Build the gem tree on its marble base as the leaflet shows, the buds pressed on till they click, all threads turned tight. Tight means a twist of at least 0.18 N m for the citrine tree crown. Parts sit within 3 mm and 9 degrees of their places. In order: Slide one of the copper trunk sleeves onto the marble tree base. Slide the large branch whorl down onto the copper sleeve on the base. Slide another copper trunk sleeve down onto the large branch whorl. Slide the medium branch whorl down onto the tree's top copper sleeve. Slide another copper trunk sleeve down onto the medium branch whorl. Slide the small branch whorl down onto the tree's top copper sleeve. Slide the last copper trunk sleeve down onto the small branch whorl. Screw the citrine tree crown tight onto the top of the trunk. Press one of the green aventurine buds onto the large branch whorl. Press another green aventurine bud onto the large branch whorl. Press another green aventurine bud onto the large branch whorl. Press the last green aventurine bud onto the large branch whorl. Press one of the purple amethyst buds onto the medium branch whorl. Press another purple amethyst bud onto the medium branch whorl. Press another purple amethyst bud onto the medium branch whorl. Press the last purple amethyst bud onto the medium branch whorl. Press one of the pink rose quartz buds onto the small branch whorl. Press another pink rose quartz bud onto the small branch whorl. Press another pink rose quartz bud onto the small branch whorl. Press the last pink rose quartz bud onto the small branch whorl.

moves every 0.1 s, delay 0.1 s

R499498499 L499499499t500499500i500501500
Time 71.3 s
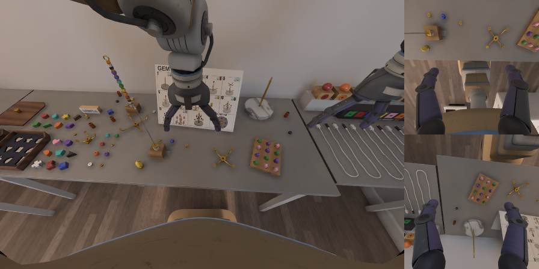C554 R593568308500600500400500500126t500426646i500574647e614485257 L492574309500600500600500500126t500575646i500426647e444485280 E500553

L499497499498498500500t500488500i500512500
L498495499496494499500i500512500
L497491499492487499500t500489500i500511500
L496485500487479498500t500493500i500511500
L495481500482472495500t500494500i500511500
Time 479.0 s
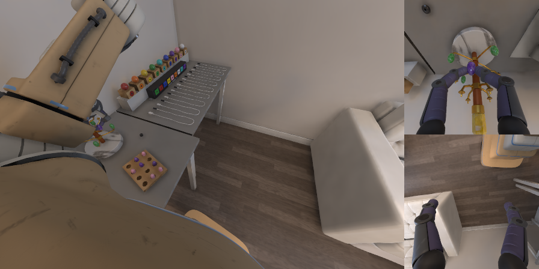C551 R621570245500600500415500553126t500426646i500574647e612486191 L387605348466593514463500407010t500513645i500486646e456510332 E532550

Lt500503500i500497500
Lt500504499i500496499
Lt500508500i500493500
Lt500507501
hold
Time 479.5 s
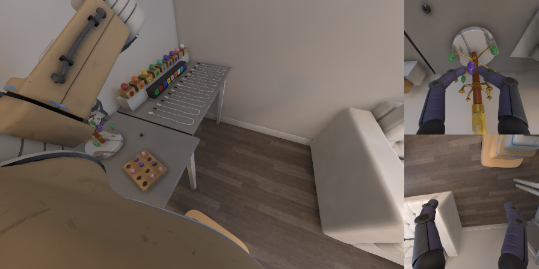C551 R621570245500600500415500553126t500426646i500574647e612486191 L387604348465593514463500407025t500522645i500479646e456509332 E532550

hold
hold
L500496499
L501493498500502499500
L507493494500507498500
L513496490499513497500e498488495
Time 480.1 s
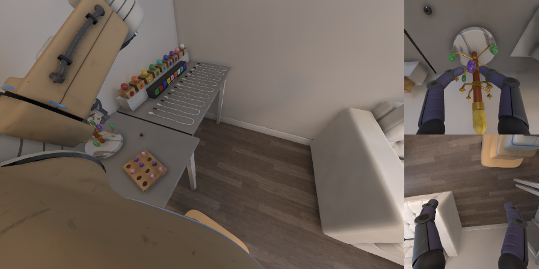C551 R621570245500600500415500553126t500426646i500574647e612486191 L389603347468593516456500410029t500523646i500478646e456507331 E532550

L522505486496521494500
L529515482494529492500
L533524480492534491500
L534528480491535492500
L535530478490537493500
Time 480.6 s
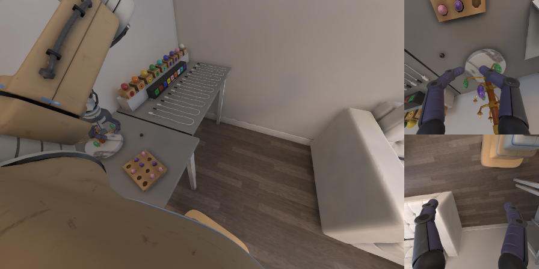C551 R621570245500600500415500553126t500426646i500574647e612487191 L406614337491598514414499448029t500523646i500478646e452508332 E532550

L535530477489539494500
L531527478490537496500
L526522481492531498500
L519515486494522499500
L512509490496514500500
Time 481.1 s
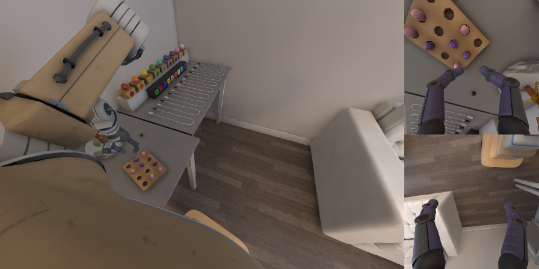C551 R621570245500600500415500553126t500426646i500574647e612487191 L420627327500600501400500502029t500523646i500478646e457519335 E532550

L505503495498507500500
L501500498e498498499
Le497497499
hold
L499499500
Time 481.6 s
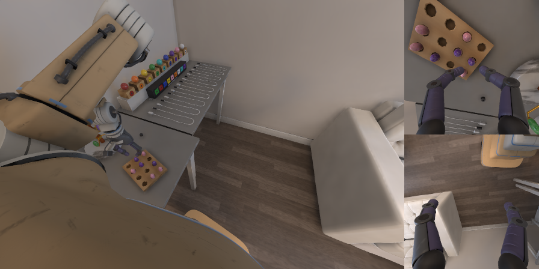C551 R621569245500600500415500553126t500426646i500574647e612486191 L421627326500600500400500506029t500523646i500478646e458518334 E532550

L499504499
L500510499
L500517499
L499521498
L499517499
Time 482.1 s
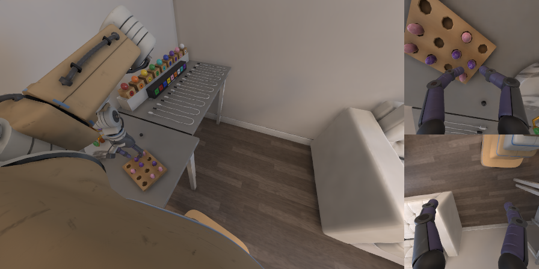C551 R621569245500600500415500553126t500426646i500574647e612486191 L421634326500600500400500506029t500523646i500478646e458525336 E532550

L500510499
L500504499
L499501499
hold
Li500499501
Lt500496501i500504501
hold
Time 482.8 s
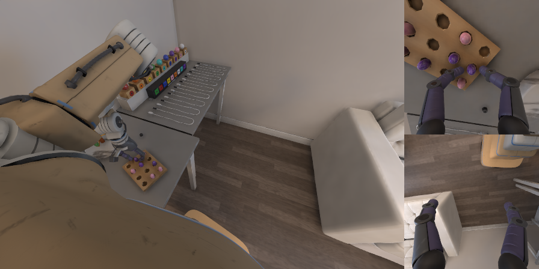C551 R621569245500600500415500553126t500426646i500574647e612486191 L421637326500600500400500506029t500523646i500477646e457528336 E532550

Lt500495500i500505500
Lt500494500i500501500
Lt500494500
Lt500495500
Lt500494500
